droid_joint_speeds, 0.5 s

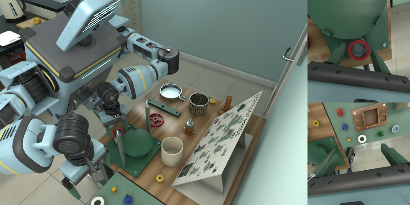R joints 139 60 -89 100 -78 103 -138, 502 -346 993, 0 0 -100, 0 -100 0, 110. L joints 121 -2 -94 110 79 -87 87, 348 -96 835, 14 -6 -99, -43 -90 0, 66. Torso joints 334. Base. Camera 830 -473 1578, -43 58 -69, 82 58 -3

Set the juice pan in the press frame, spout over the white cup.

[0.00, 0.00, 0.00, 0.00, 0.00, 0.00, 0.00, 0.00, 0.06, 0.12, 0.11, 0.08, 0.12, -0.08, 0.04, 0.40, 0.000, 0.000, 0.000, 0.000]
